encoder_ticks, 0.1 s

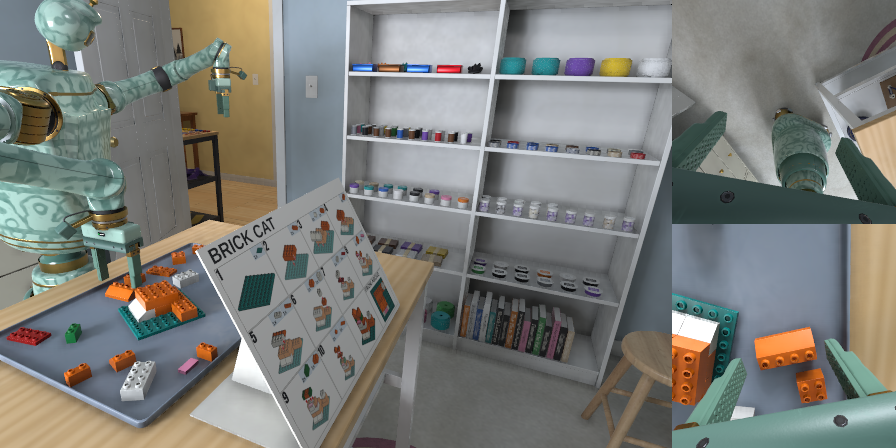R joints 80 101 -96 133 -129 82 133, 285 -426 49, 0 -1 -100, -85 52 0, 79. L joints 123 60 -91 95 158 -140 105, 479 352 323, -1 0 -100, 23 -97 0, 110. Torso joints 281. Base. Camera 568 -1284 462, 20 92 -34, 98 -20 2
2953,3196,958,3562,578,2981,3559,79,3452,2726,1017,3131,3848,456,3243,110,281,0,0,2048

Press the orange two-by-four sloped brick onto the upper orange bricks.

2937,3177,936,3550,563,2946,3588,79,3452,2726,1017,3132,3849,456,3243,110,281,0,0,2048
